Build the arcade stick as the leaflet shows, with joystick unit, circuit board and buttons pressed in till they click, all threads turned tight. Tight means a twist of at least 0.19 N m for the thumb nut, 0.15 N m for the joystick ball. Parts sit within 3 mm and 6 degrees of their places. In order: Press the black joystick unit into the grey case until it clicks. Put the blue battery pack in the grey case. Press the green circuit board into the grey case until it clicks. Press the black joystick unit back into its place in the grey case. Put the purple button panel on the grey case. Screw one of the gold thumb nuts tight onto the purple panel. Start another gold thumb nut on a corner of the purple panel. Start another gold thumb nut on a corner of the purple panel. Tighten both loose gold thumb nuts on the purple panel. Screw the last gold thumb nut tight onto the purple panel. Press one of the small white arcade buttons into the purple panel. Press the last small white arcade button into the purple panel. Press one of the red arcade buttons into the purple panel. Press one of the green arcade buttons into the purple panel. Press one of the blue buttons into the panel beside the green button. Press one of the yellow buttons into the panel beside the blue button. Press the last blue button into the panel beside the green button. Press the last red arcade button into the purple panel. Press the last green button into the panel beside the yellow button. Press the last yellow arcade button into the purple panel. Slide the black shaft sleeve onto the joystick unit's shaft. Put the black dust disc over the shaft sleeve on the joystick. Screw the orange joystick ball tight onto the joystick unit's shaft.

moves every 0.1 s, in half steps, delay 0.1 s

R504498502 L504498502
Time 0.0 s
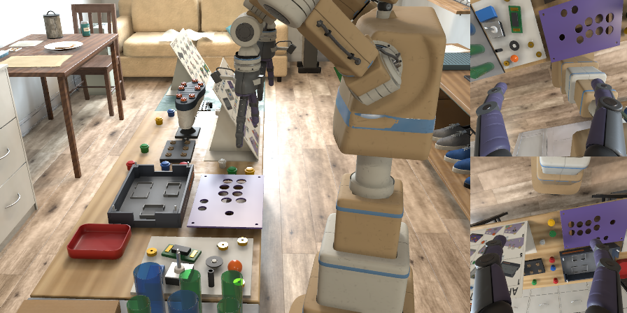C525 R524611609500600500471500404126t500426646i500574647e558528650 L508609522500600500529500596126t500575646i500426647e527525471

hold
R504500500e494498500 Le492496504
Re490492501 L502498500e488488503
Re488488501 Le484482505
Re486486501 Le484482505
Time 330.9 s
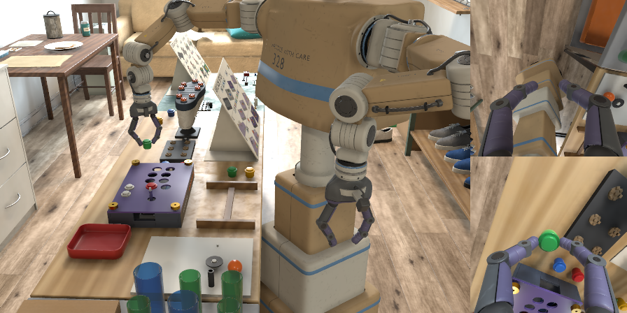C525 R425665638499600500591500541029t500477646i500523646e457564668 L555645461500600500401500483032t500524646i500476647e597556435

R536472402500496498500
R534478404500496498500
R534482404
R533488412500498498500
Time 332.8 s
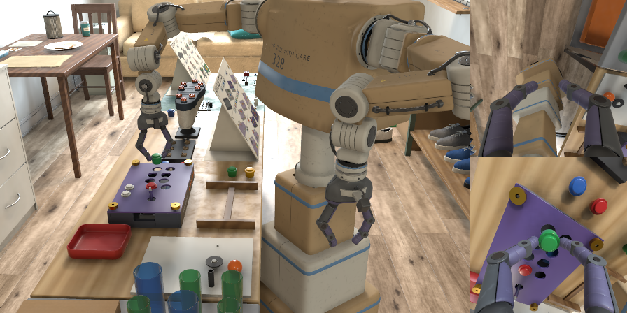C525 R438660599500600500589500545029t500477646i500523646e447565645 L555645460500600500401500483032t500524646i500476647e597556435

hold
R502500502
R502510500502500502500
R500522500504500504500
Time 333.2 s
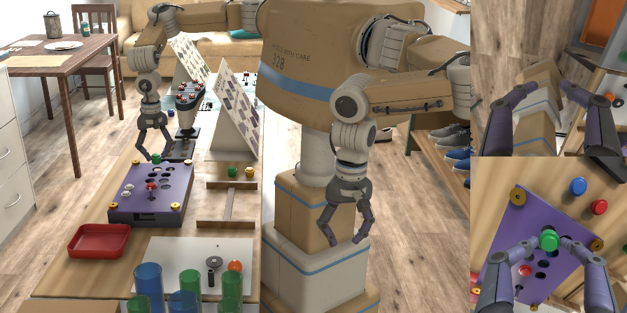C525 R438660599500600500589500545029t500477646i500523646e447565645 L555645460500600500401500483032t500524646i500476647e597556435

R500522500
R502516500
R502512502
R502510502
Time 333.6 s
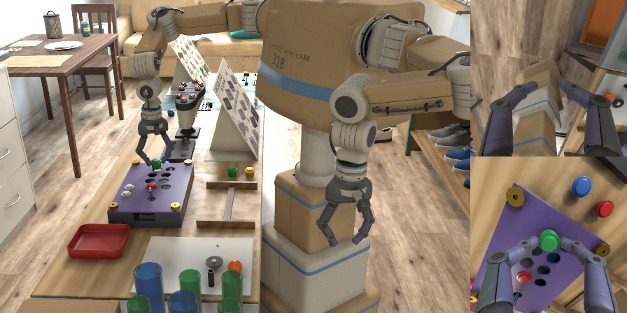C525 R438665598499600502589500545029t500477646i500523646e447568642 L555645460500600500401500483032t500524646i500476647e597556435

R502510502
R502510502
hold
hold
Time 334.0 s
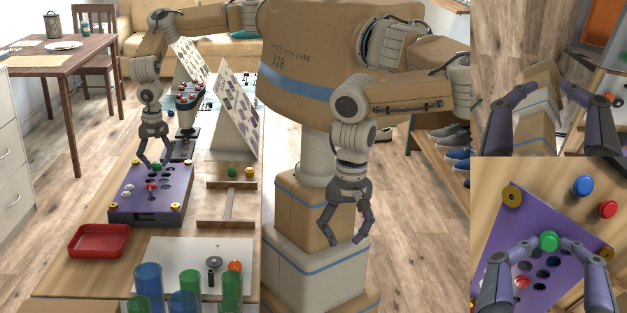C525 R438668598499600502589500545029t500477646i500523646e447569642 L555645460500600500401500483032t500524646i500476647e597556435

hold
Rt500504499i500493498
Rt500501500i500499500
Rt500498500i500502500
